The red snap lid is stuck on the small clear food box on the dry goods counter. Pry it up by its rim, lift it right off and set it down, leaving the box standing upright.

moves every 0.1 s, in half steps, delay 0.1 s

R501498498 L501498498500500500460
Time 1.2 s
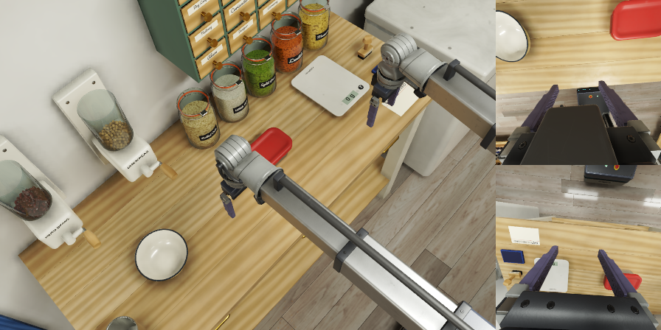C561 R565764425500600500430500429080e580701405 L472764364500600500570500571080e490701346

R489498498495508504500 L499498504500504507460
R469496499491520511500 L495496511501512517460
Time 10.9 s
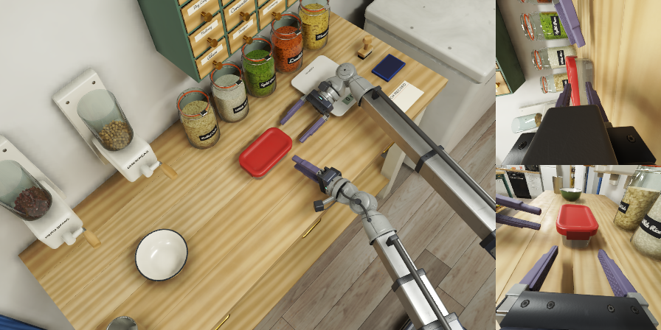C561 R504808441427534440437500577080e563786457 L506801412431524568517597484028e559786346

R474516471504496493500 L483498515
R478512476506496494500 L484498513
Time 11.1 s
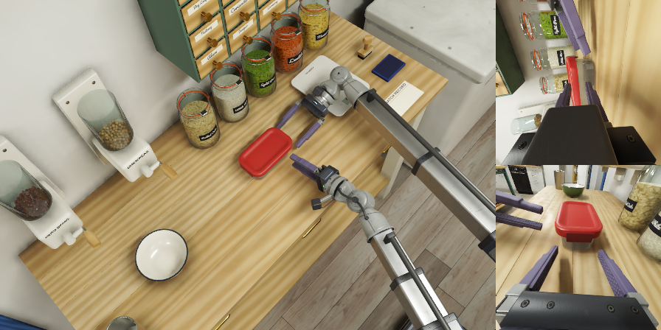C561 R500811437430538440435500576080e557786453 L504801415431524568517597483028e556786349

R476512475505496496500 L486498515
R476506475504496498500 L490498508
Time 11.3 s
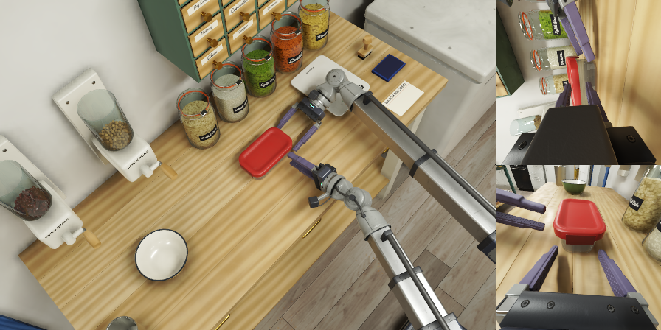C561 R498812436431540439434500575080e556786453 L503801416431524568517597483028e556786350

R477502473 L496498502
R477498473500498500500
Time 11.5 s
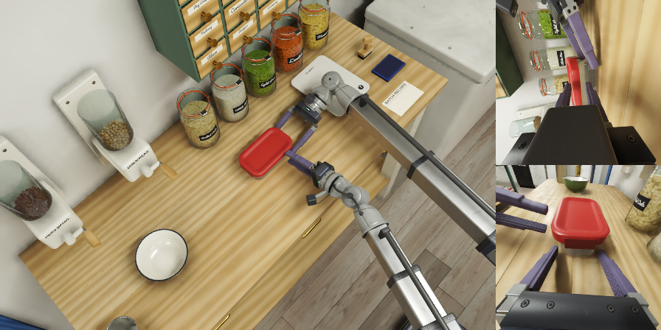C561 R495813433433542439433499574080e552786450 L501802417431524568517597483028e554786351

R477498473500498500500
R476496475500498500500
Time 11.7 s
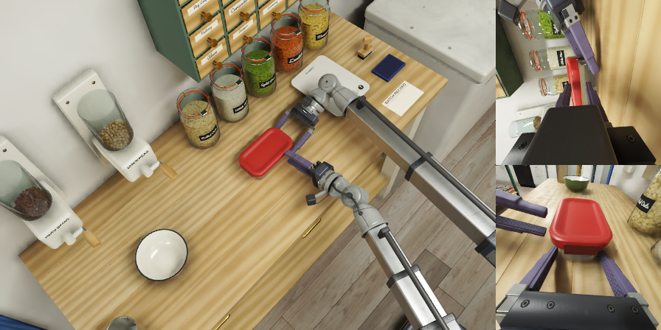C561 R494813431433542439432500574080e550786449 L501802417431524568517597483028e554786351

R478496476500498500500
R485496483
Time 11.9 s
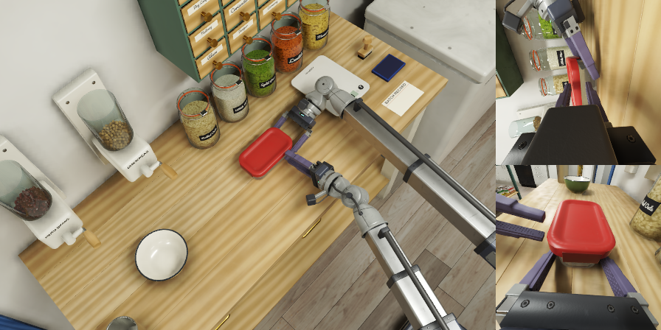C561 R491813428434542438432500573080e548786447 L501802417431524568517597483028e554786351

hold
hold
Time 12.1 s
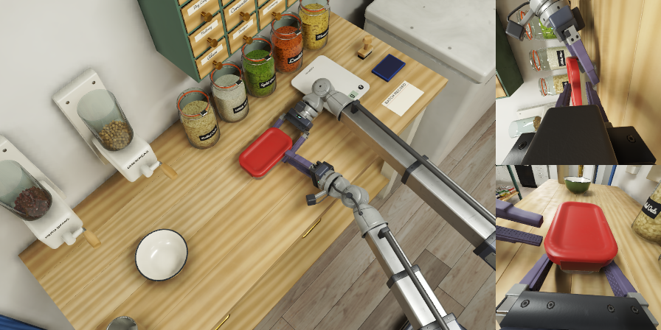C561 R489813426434542438431500573080e546786445 L501802417431524568517597483028e554786351

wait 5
R501496498500500500492 L495498504
L489498510
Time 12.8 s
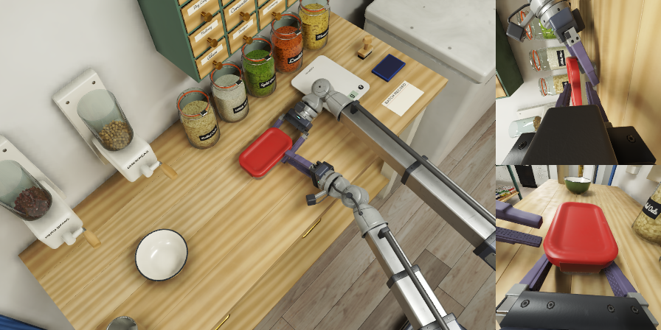C561 R489813426434542438431500573080e546786445 L501802417431524568517597483028e554786351

L485496512499500502500
L487496513
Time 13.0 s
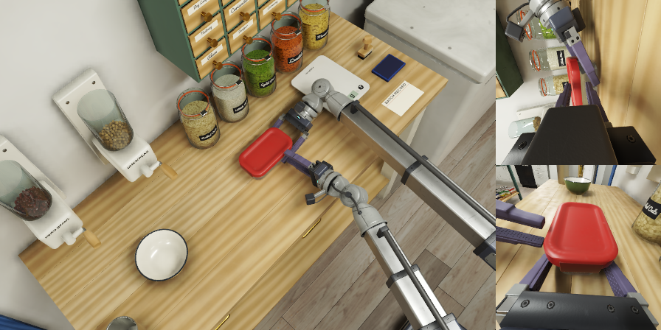C561 R489813426434542438431500573080e546786445 L500802418431524568517597483028e553786352

hold
L496498502
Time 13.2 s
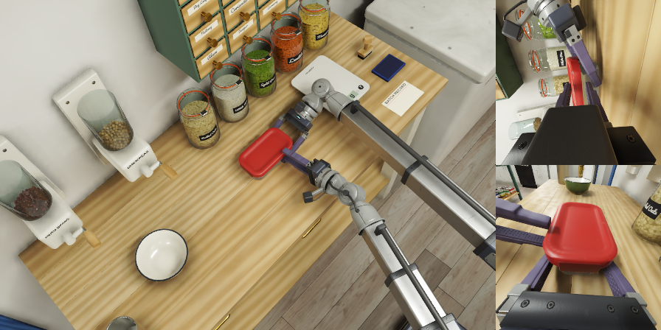C561 R489813426434542438431500573077e546786445 L499801419431524568516597483028e552786354

R499496497500500500492
hold
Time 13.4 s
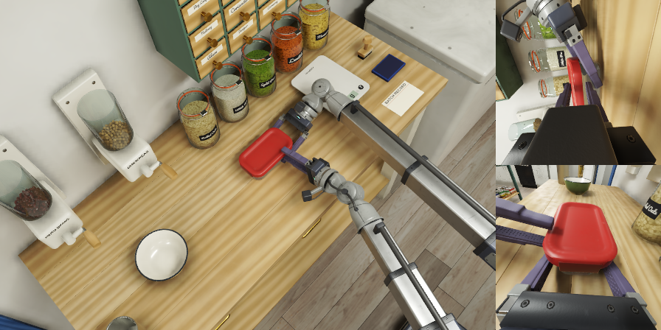C561 R489813426434542438431500573077e546786445 L498801420431524568516597483028e552786354

hold
hold
